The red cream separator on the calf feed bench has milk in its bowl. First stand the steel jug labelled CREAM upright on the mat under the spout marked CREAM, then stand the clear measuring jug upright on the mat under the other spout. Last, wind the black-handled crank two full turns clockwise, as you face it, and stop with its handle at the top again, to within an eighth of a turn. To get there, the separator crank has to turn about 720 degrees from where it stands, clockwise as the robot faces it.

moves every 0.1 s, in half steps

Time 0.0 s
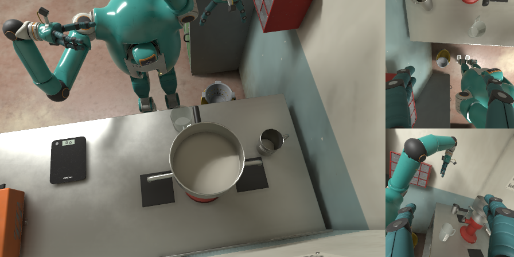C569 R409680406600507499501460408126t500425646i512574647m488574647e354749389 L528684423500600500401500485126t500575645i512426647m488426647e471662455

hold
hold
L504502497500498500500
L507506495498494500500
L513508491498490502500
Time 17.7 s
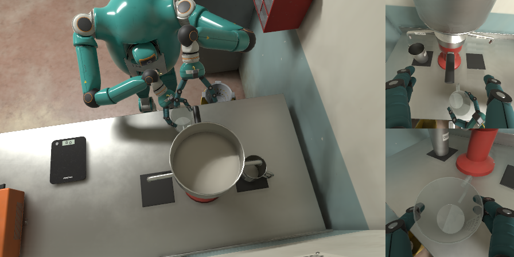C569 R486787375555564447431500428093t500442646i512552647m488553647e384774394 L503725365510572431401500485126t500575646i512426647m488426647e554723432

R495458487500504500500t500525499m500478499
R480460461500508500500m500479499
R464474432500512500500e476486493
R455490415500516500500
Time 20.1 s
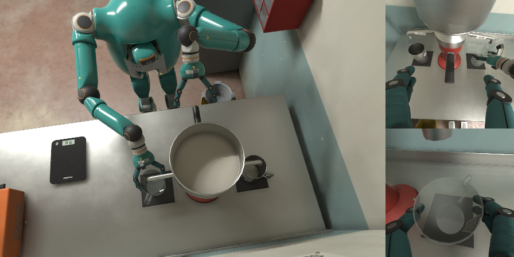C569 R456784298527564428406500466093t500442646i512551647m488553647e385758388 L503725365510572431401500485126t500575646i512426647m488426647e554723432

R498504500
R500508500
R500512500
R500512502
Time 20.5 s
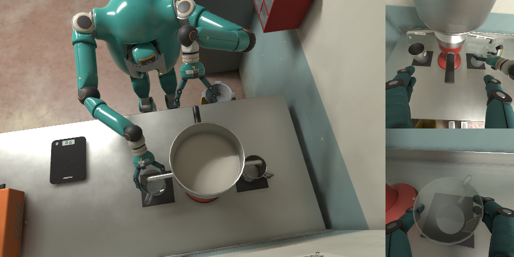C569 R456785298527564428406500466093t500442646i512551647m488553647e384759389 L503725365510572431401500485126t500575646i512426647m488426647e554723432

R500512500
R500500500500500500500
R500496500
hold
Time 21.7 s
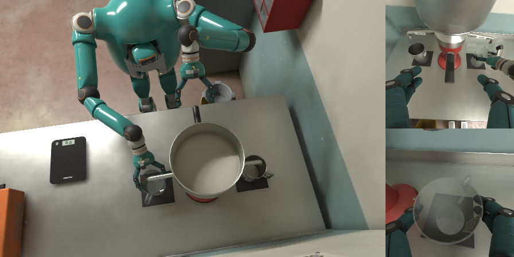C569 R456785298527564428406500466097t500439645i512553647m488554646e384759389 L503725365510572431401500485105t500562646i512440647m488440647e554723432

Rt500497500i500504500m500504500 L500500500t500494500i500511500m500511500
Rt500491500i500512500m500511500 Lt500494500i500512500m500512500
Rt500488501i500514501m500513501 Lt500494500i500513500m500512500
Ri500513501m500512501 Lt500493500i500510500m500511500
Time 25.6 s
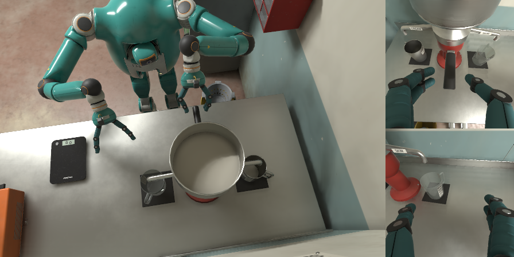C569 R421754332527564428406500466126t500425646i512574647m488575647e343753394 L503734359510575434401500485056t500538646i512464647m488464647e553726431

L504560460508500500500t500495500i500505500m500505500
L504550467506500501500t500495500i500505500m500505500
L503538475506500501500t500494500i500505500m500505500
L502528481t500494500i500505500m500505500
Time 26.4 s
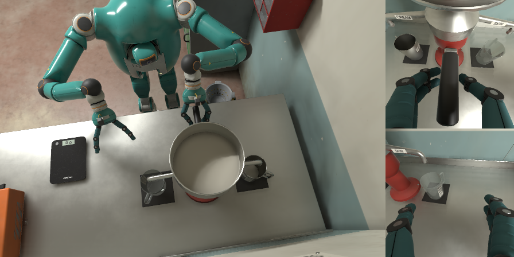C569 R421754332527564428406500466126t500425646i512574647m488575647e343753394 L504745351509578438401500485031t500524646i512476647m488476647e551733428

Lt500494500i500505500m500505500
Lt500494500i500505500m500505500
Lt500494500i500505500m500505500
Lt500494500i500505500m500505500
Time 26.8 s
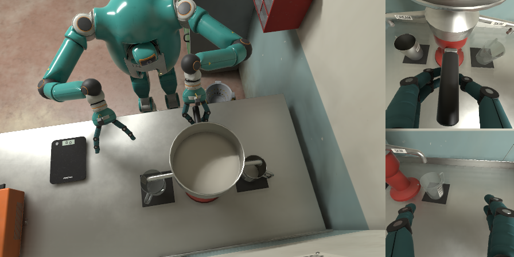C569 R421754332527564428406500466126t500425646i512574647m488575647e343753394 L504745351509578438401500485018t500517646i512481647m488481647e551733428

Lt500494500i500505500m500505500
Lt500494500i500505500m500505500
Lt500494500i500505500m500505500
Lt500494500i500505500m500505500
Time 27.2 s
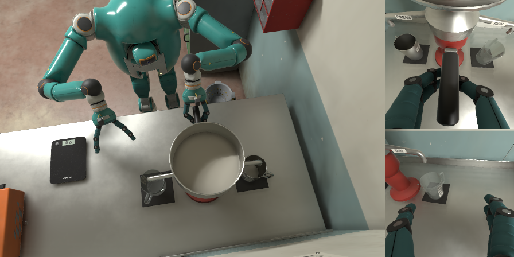C569 R421754332527564428406500466126t500425646i512574647m488575647e343753394 L504745351509578438401500485005t500510646i512487647m488487647e551733428

Lt500495500i500505500m500505500
Li500505500m500506500
L500502498i500505500m500506500
Li500503500m500503500
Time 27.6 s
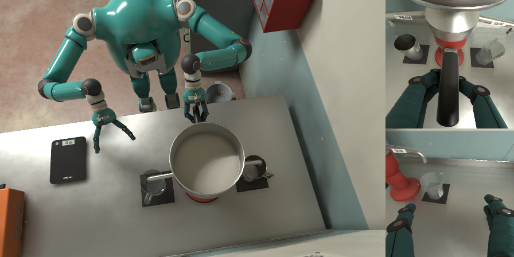C569 R421754332527564428406500466126t500425646i512574647m488575647e343753394 L504745351509578438401500485000t500506646i512493647m488493647e551733428

Lt500491496i500506497m500506497
Lt500483490i500513493m500513493
Lt500474483i500520489m500520489
Lt500479486i500517491m500517491
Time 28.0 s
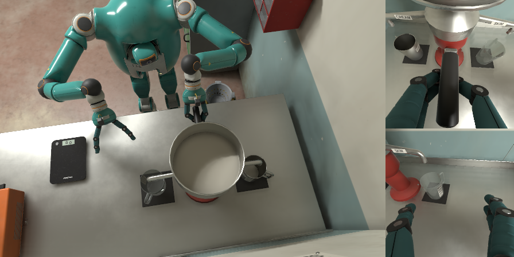C569 R421754332527564428406500466126t500425646i512574647m488575647e343753394 L504745351509578438401500485000t500500643i512497645m488497645e551733428

L483502497502500502500t500486492i500511495m500511495
L453504491504500501500t500492496i500505498m500505498
L422516485508500500500t500498499i500501500m500501500
L397536484508500500500t500501501i500499501m500498501e432502444
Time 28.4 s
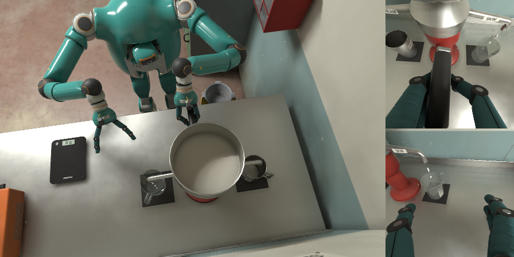C569 R421754332527564428406500466126t500425646i512574647m488575647e343753394 L493748349509581442401500485000t500501644i512494646m488495646e545733422

L397564484508500500500t500501500e433516450
L412590487508500500500
L433608489506500501500
L454620493
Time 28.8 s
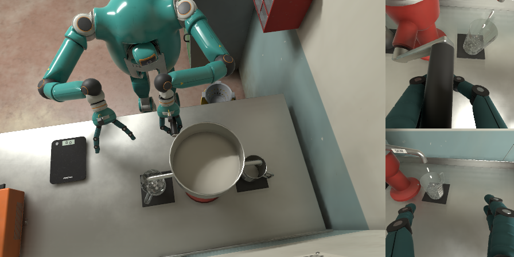C569 R421754332527564428406500466126t500425646i512574647m488575647e343753394 L476767347508584446401500485000t500502644i512494646m488494646e533740414

L477624496e494564501
L500628498e509564515
L535626499t500501500e530566529
L562614506e551560543
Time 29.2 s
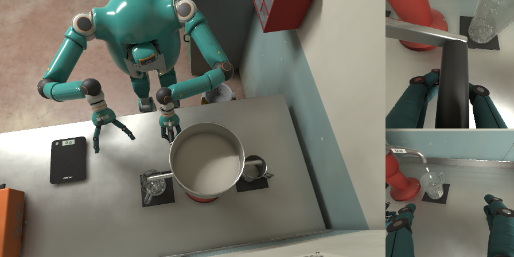C569 R421754332527564428406500466126t500425646i512574647m488575647e343753394 L478793347508584446401500485000t500503644i512494646m488494646e534754416

L590592511494500499500e571546559
L609564515483500497500t500499500e587532579
L628534517475500497500e595530599
L635514522473502499500t500497500e594530612
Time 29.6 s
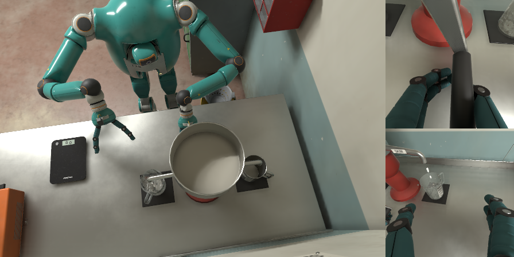C569 R420753332527564428406500466126t500425646i512574647m488575647e343753394 L499806350510577437401500485000t500504645i512494646m488494646e550762431

L635490520478502492500e578518603
L630458517488500480500i500501500
L617432515499500474500m500501499
L601410515505500473500t500496498i500501499
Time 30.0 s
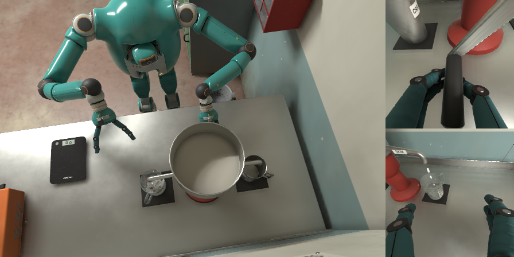C569 R421753332527564428406500466126t500425646i512574647m488575647e343753394 L525797354521571432402515485000t500504646i512494647m488494646e563760447

L580400515507500476500
L559386511508498480500e516424507
L530376506510498488500e502428491
L502372502509498496500e491436475
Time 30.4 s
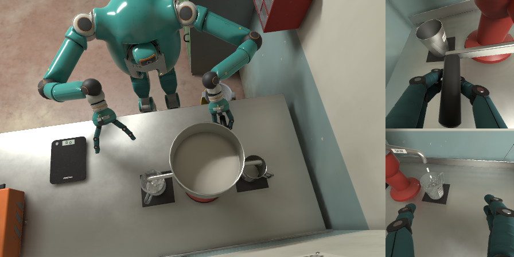C569 R421753332527564428406500466126t500425646i512574647m488575647e343753394 L536773356530571437405528486000t500504645i512494646m488494646e566745449

L475376497507498503500e480446459
L450388494505498505500e469446449
L424402489503500514500e460452441
L402420487503500524500t500486493i500511495m500509496
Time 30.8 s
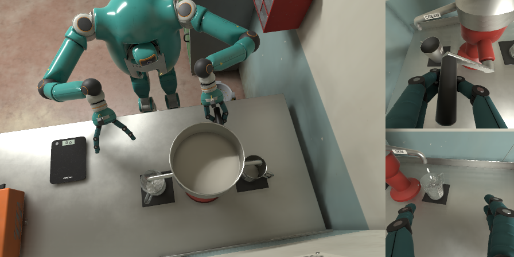C569 R421753332527564428406500466126t500425646i512574647m488575647e343753394 L524751354526575439403521485000t500503645i512490647m488494646e561733439

L387442486502500530500t500476485i500521489m500517491
L376464484500500533500t500473481i500530483m500523487
L372492483502500528500t500475481i500526486
L374516482505500517500t500478483i500524487e431506438
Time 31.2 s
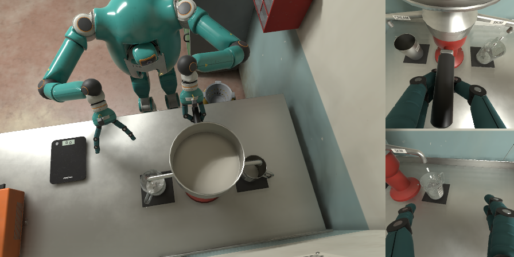C569 R421754332527564428406500466126t500425646i512574647m488575647e343753394 L499745350510580441401501485000t500496641i512495645m488498644e549732425

L382544483509502506500i500522488e427512443
L395576482509502502500e433528450
L411602485509500502500t500479484e446546464
L433618489506500501500e458562476
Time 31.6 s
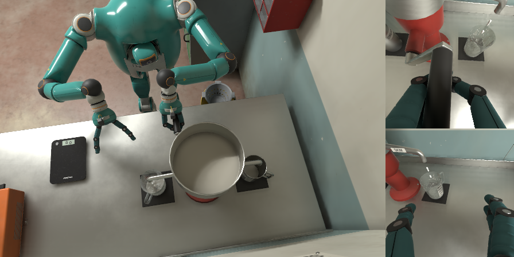C569 R421754332527564428406500466126t500425646i512574647m488575647e343753394 L479761347508584446401499485000t500495641i512498645m488498644e535737415

L456626493e473576489
L477634496
L504630501
L535630501t500485489i500515491m500515492
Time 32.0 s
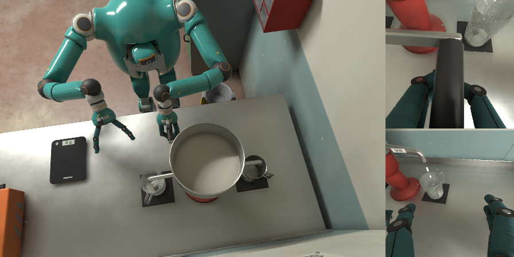C569 R420754332527564428406500466126t500425646i512574647m488575647e343753394 L475787347508584446401500485000t500496641i512498645m488498644e532753414

L564616506498500500500t500490493i500511495m500510495
L590594513494500499500t500495495i500507496m500506497e574542563
L611566517485500499500t500497497i500503498m500503499e589526580
L631534521473500499500t500502500i500498500m500498501e600526602
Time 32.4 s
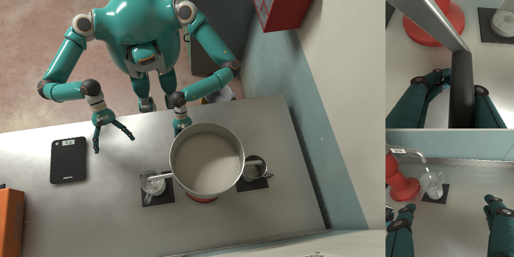C569 R420754332527564428406501466126t500425646i512574647m488575647e343753394 L493804349510580440401501485000t500499641i512497645m488498645e545762426

L637512524473502495500t500504502i500496502m500495502e591524608
L637486522479502488500t500503502e580494596
L628454519488502482500e566454577
L616428518498500478500t500502501e551432553
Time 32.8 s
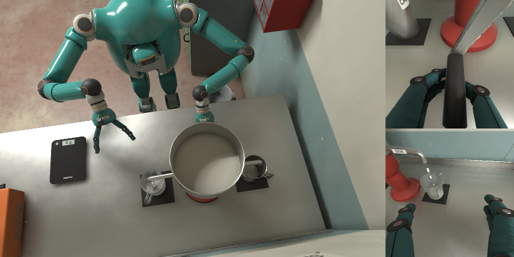C569 R421753332527564428406500466126t500425646i512574647m488575647e343753394 L520801353518570431402510485000t500501642i512495646m488496645e561762445

L597412517505500475500e535424534
L578406513509500474500t500503501m500496502e524428516
L553386508510500480500m500495502e513428504
L528378507510498490500t500503501e502434491
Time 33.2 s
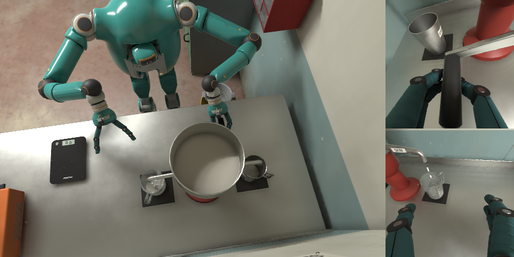C569 R421754332527564428406500466126t500425646i512574647m488575647e343753394 L535779355530571436405528486000t500503643i512494646m488494646e567747449

L500370502508498498500i500498500m500496501e491440477
L475380499508498500500t500499499m500499500e480446461
L447390492505498507500t500486493i500509496m500509496e467448449
L420398489502498518500t500474485i500520490m500519490e460454443
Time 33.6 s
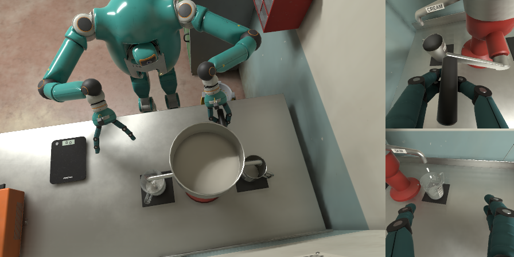C569 R421753332527564428406500466126t500425646i512574647m488575647e343753394 L529755354529574439404525485000t500503643i512493647m488495645e563735442

L400418487501500526500t500470480i500527485m500523487e453470436
L387446488502500530500i500522487e448486435
L391464487500500529500t500477484e450494445
L408486488499500525500t500479485i500521488e459502457
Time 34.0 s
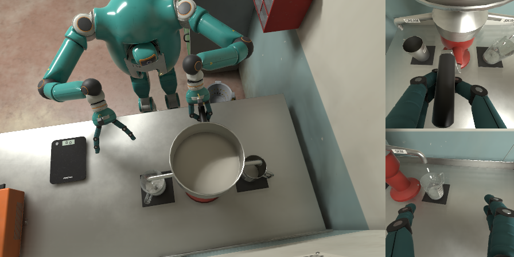C569 R421753332527564428406500466126t500425646i512574647m488575647e343753394 L507745351514579440401505485000t500496641i512496645m488498644e552731429

L437498492499500516500e474506473
L469500498e487504488
L490500500500502502500t500479486i500522488m500520489e497502496
Li500522487
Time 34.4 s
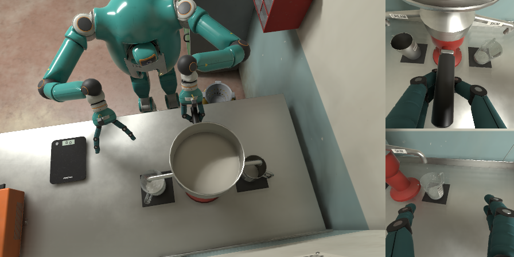C569 R421754332527564428406500466126t500425646i512574647m488575647e343753394 L501745350509579440401499485000t500496641i512496645m488498644e549731425

hold
Lt500479485
hold
hold
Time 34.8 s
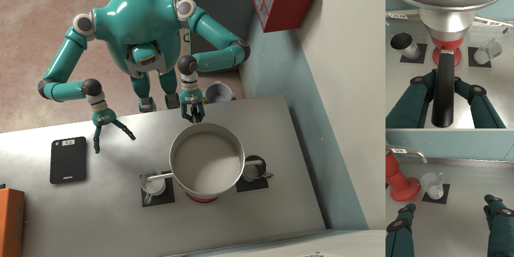C569 R421754332527564428406500466126t500425646i512574647m488575647e343753394 L501745351508579440401499485000t500495641i512496645m488498644e549732425

Lm500519489
hold
hold
Li500523487
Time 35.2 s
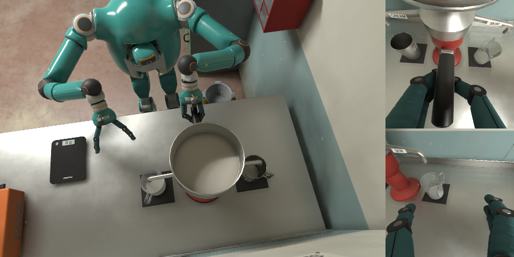C569 R421754332527564428406500466126t500425646i512574647m488575647e343753394 L501745351508579440401499485000t500495641i512496645m488498644e549732425

hold
hold
hold
hold
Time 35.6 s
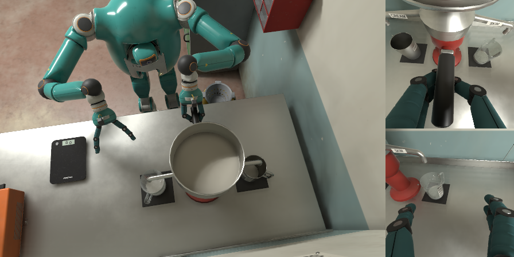C569 R421754332527564428406500466126t500425646i512574647m488575647e343753394 L501745351508579440401499485000t500495641i512496645m488498644e549732425

hold
hold
hold
hold
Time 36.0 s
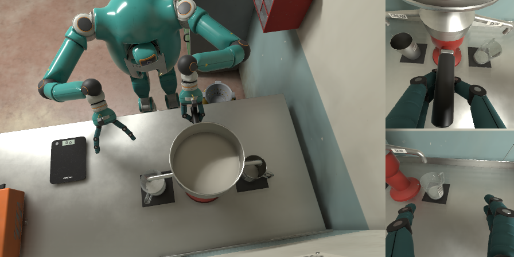C569 R421754332527564428406500466126t500425646i512574647m488575647e343753394 L501745351508579440401499485000t500495641i512496645m488498644e549732425

hold
Lt500480485
hold
hold
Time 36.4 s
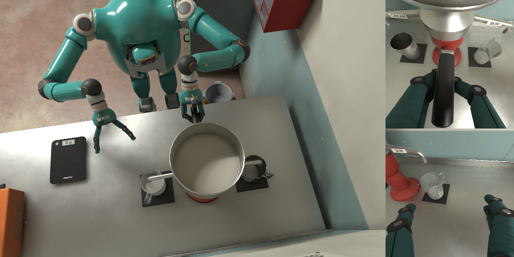C569 R421754332527564428406500466126t500425646i512574647m488575647e343753394 L501745351508579440401499485000t500496641i512496645m488498644e549732425

hold
hold
Li500523486
hold
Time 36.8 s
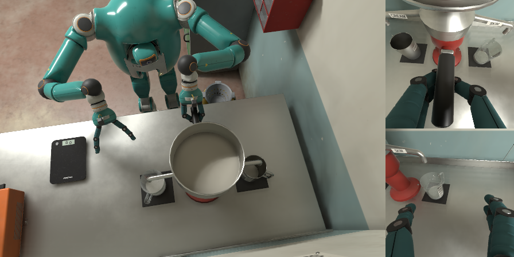C569 R421754332527564428406500466126t500425646i512574647m488575647e343753394 L501745351508579440401499485000t500496641i512496645m488498644e549732425

hold
hold
hold
hold
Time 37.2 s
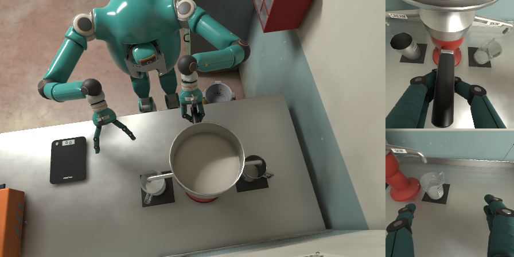C569 R421754332527564428406500466126t500425646i512574647m488575647e343753394 L501745350508579440401499485000t500496641i512496645m488498644e549732425

hold
L499500515t500482487i500521488m500517490
L500504533t500491495i500510495m500508496
L500504553t500501500i500500501m500499500
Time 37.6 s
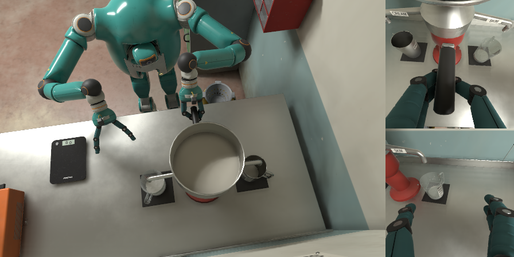C569 R421754332527564428406500466126t500425646i512574647m488575647e343753394 L500745355508579439401499485000t500496642i512496645m488497645e550732427

L502502569t500501500i500498500m500499500
L502502573t500502499i500498499m500498499
L502500571t500503499i500497499m500497499e524490530
L498496564t500514502i500491500m500491500
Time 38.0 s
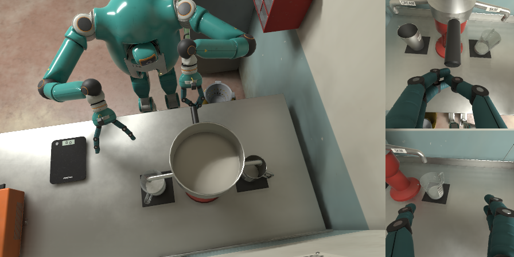C569 R421754332527564428406500466126t500425646i512574647m488575647e343753394 L500745370509579439401500485000t500498640i512492645m488495644e556731433

L496492552t500524504i500482501m500481502
L496494540t500531505i500474502m500477503e509486513
L498496529t500533503i500471501m500470502e507480513
L499496515t500531501i500471500m500469500
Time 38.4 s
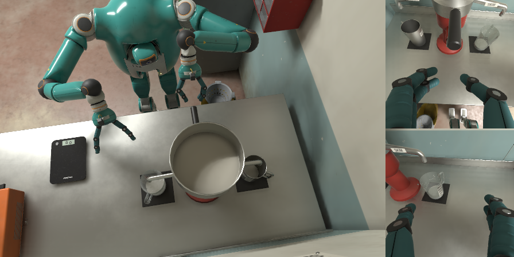C569 R421754332527564428406500466126t500425646i512574647m488575647e343753394 L500744378509579440401500485051t500534646i512464647m488467647e558728436

Lt500527500i500476500m500473500
Li500486499m500484499
hold
hold
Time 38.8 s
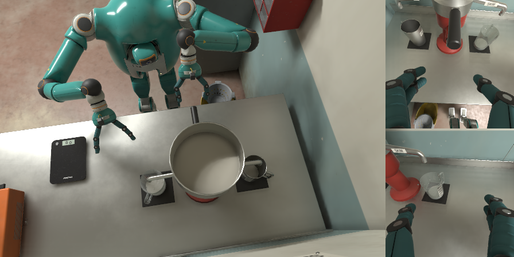C569 R421754332527564428406500466126t500425646i512574647m488575647e343753394 L499743378509579440401500485091t500555646i512446646m488447647e558728436

Li500499500m500499500
L500498502
L498498500
L500498500
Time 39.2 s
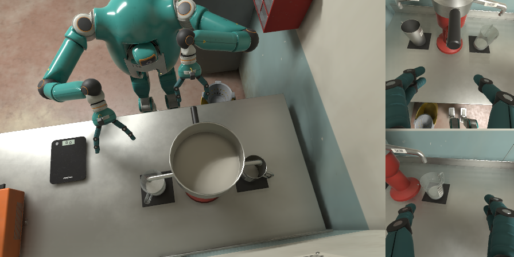C569 R421754332527564428406500466126t500425646i512574647m488575647e343753394 L499743378509579440401500485092t500555645i512445647m488446647e558727436

hold
hold
hold
hold
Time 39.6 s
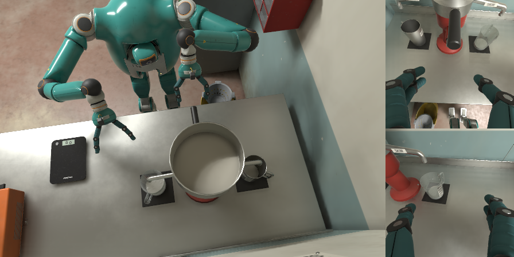C569 R421754332527564428406500466126t500425646i512574647m488575647e343753394 L499743378509579440401500485092t500555645i512445647m488446647e558727436

hold
hold
hold
hold
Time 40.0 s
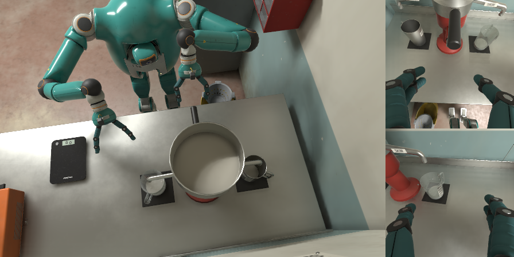C569 R421754332527564428406500466126t500425646i512574647m488575647e343753394 L499743378509579440401500485092t500555645i512445647m488446647e558727436

hold
hold
hold
hold
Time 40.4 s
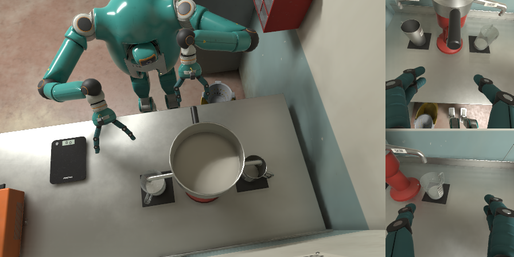C569 R421754332527564428406500466126t500425646i512574647m488575647e343753394 L499743378509579440401500485092t500555645i512445647m488446647e558727436

hold
hold
hold
hold
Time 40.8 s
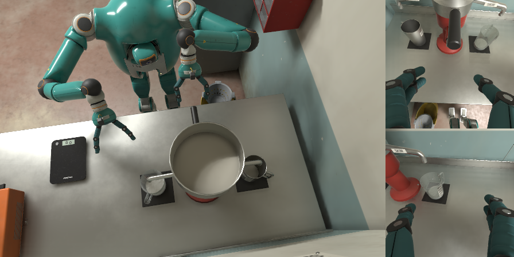C569 R421754332527564428406500466126t500425646i512574647m488575647e343753394 L499743378509579440401500485092t500555645i512445647m488446647e558727436

hold
hold
hold
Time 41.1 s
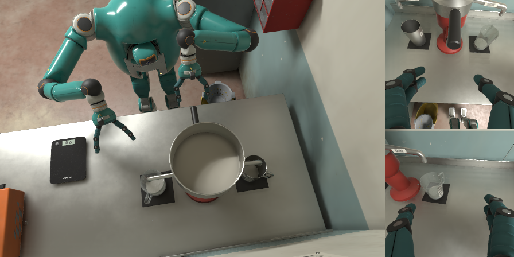C569 R421754332527564428406500466126t500425646i512574647m488575647e343753394 L499743378509579440401500485092t500555646i512445647m488446647e558727436

hold
hold
hold
hold
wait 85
done
